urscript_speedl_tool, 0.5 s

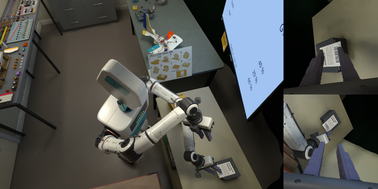R 268 821 227, 45 86 -25, 73 -51 -45, 30. L 401 1158 97, 72 64 -26, -69 71 -17, 33. Base. Camera 1303, -6 86 51, 100 7 0

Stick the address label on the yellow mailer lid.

speedl(in_tool([0.001, 0.000, -0.001, 0.00, 0.00, 0.00]), a=5) # right
rq_move(196) # right
speedl(in_tool([-0.028, 0.027, 0.046, 0.01, -0.02, -0.02]), a=5) # left
rq_move(189) # left
set_base([0.000, 0.000, 0.002])
